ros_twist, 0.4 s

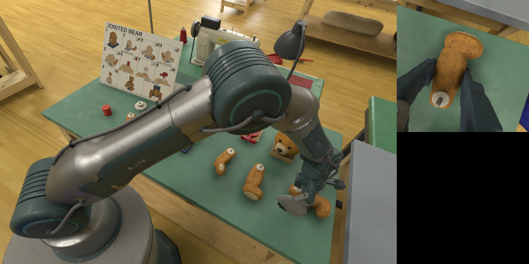R 248 -637 881, -9 -25 -96, -93 36 -1, 52. Base. Camera -94 -281 1551, 65 6 -75, 17 -98 6

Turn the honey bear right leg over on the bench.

twist: {linear: {x: 0.000, y: -0.001, z: 0.001}, angular: {x: 0.00, y: 0.00, z: 0.00}}
gripper: {position: 0.046}
cmd_vel: {linear: {x: 0.000, y: 0.000}, angular: {z: 0.000}}
